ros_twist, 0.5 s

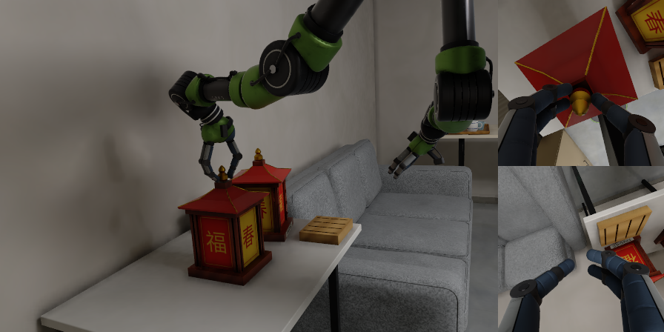R 248 -486 978, 65 -2 -76, 20 97 15, 16, tips 0 -17 145, 12 16 147, -12 16 147. L 621 -35 1065, 0 1 -100, -56 -83 0, 25, tips 0 22 146, 12 -20 146, -12 -22 147. Base. Camera 36 901 1299, 46 -86 -19, -89 -46 -8

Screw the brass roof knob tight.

right_twist: {linear: {x: 0.000, y: 0.001, z: 0.000}, angular: {x: 0.00, y: 0.00, z: 0.00}}
right_gripper: {position: 0.016}
right_thumb: {thumb_x: 0.000, thumb_y: 0.000, thumb_z: 0.000}
right_index: {index_x: 0.000, index_y: 0.000, index_z: 0.000}
right_middle: {middle_x: 0.000, middle_y: 0.000, middle_z: 0.000}
left_twist: {linear: {x: 0.002, y: 0.000, z: 0.001}, angular: {x: 0.00, y: 0.01, z: 1.80}}
left_gripper: {position: 0.027}
left_thumb: {thumb_x: 0.000, thumb_y: 0.002, thumb_z: 0.000}
left_index: {index_x: 0.000, index_y: 0.000, index_z: 0.000}
left_middle: {middle_x: 0.000, middle_y: 0.000, middle_z: 0.000}
cmd_vel: {linear: {x: 0.000, y: 0.000}, angular: {z: 0.000}}
